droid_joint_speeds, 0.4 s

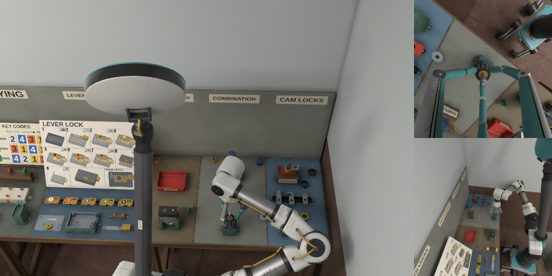R joints 147 59 -89 130 126 -101 -31, 492 -206 90, -2 1 -100, -28 96 1, 33, tips 0 -23 199, 20 11 199, -19 10 199. Torso joints 105. Base. Camera -489 -403 1668, 64 18 -74, 23 -97 -3

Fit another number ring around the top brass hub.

[0.05, -0.02, 0.03, -0.06, 0.05, -0.05, 0.02, 0.78, 0.000, -0.018, 0.002, 0.020, 0.012, 0.004, -0.017, 0.010, 0.004, 0.000, 0.000, 0.000, 0.000]
